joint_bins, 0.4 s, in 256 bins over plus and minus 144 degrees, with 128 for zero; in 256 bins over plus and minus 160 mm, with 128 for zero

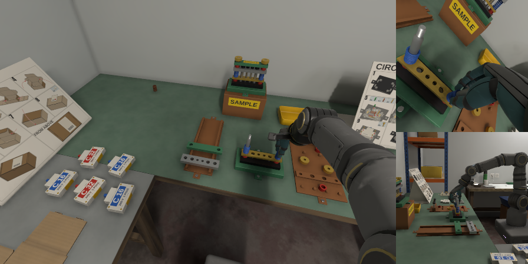R joints -16 -4 -15 113 -1 39 1, 468 13 882, -10 1 -100, 100 0 -10, 12, tips 13 26 106, 18 51 104, 3 51 102. Torso joints 368. Base. Camera 20 178 1345, 71 17 -69, 23 -97 0

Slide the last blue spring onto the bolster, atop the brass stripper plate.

128 128 128 128 128 128 128 55 128 120 129 128 133 129 128 133 129 128 128 128 128
